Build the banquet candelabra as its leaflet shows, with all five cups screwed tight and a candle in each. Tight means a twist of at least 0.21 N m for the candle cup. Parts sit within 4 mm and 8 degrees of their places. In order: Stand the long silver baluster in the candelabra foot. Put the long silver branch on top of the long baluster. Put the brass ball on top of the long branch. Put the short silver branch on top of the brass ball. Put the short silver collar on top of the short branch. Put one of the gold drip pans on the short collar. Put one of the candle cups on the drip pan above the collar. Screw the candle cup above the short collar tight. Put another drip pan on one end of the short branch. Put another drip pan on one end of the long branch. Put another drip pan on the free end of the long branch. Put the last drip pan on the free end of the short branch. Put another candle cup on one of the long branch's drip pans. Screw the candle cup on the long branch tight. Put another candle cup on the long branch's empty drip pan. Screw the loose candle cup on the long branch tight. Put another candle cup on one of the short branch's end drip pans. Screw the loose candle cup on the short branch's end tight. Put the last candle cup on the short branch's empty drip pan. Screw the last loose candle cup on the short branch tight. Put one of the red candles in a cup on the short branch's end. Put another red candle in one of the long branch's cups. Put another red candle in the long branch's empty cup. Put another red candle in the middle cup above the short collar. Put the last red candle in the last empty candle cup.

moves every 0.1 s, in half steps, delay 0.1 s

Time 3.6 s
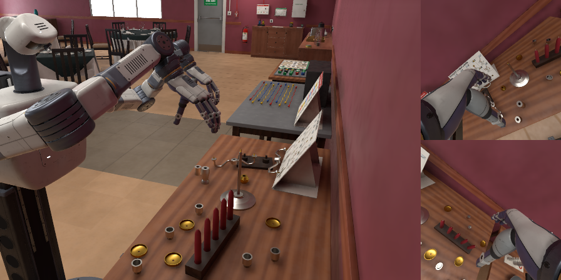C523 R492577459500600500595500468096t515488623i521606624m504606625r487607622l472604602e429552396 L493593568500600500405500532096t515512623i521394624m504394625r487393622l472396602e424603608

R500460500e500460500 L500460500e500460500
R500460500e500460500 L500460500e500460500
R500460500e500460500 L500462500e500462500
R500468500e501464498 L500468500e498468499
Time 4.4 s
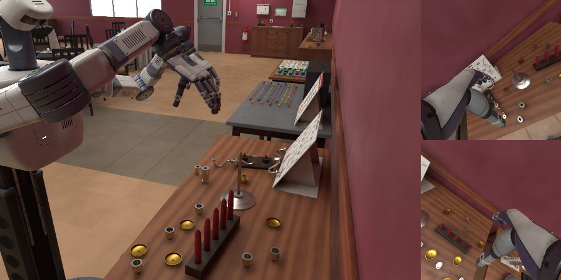C523 R492566459500600500595500468096t515488623i521606624m504606625r487607622l472604602e430540396 L493582568500600500405500532096t515512623i521394624m504394625r487393622l472396602e423593607

hold
hold
hold
B500503500
B500512500
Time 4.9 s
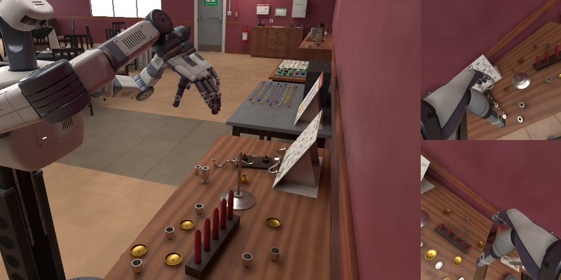C523 R492566459500600500595500468096t515488623i521606624m504606625r487607622l472604602e430540396 L493582568500600500405500532096t515512623i521394624m504394625r487393622l472396602e423592608

B500524500
B500535500
B500545500
B500553500
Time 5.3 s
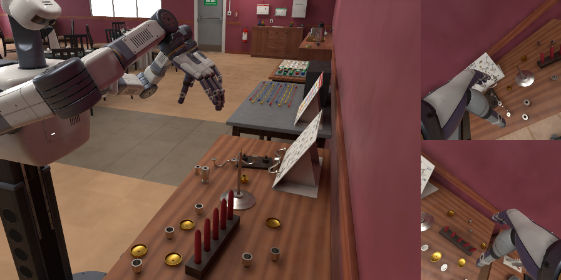C523 R496566472500600500595500468096t515488623i521606624m504606625r487607622l472604602e434540409 L498582581500600500405500532096t515512623i521394624m504394625r487393622l472396602e428592621

B500559500
B500563500
B500565500
B501564499
